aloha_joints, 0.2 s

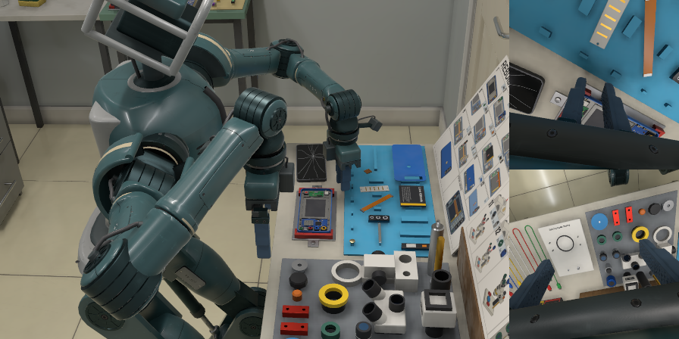R joints 150 75 -109 126 -53 112 -125, 270 -306 327, 0 0 -100, -1 100 0, 110. L joints 61 52 -71 119 -107 94 82, 384 205 44, 0 0 -100, 33 -95 0, 22. Torso joints 334. Base. Camera 397 -1193 1061, -13 81 -57, 99 11 -6
[1.066, 0.915, -1.241, 2.080, -1.875, 1.646, 1.435, 0.20, 2.619, 1.311, -1.899, 2.201, -0.926, 1.958, -2.173, 1.00, 0.334, 0.000, 0.000, 0.000]

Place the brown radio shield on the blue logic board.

[1.079, 0.985, -1.231, 1.978, -1.847, 1.604, 1.387, 0.20, 2.616, 1.313, -1.901, 2.205, -0.930, 1.956, -2.173, 1.00, 0.335, 0.000, 0.000, 0.000]
